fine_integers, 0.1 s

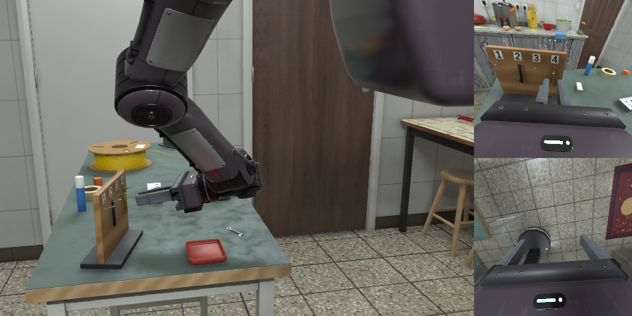R 550 -347 352, 0 0 -100, 0 -100 0, 110. L 572 367 89, 17 96 -21, 98 -17 0, 16. Camera -351 287 397, 96 -12 -24, -12 -99 -1
54980,-34737,35188,31416,8,-38,11000,57187,36696,8892,-15050,-12601,-12146,1566

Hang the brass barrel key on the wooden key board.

54976,-34770,35179,31414,5,-21,11000,56576,33241,10395,-15018,-12612,-12154,1566
